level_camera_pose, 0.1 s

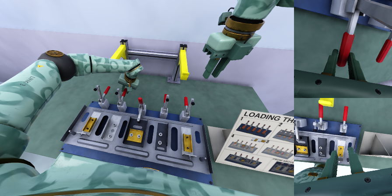R 222 215 274, 1 100 0, 99 -1 17, 24. L -145 487 442, -38 92 7, -91 -39 15, 23. Base. Head 10 52. Camera 589, 0 79 62, 100 0 0
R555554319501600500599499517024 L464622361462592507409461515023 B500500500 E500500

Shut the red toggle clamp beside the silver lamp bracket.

R555554318 L464617360461592508408461506014
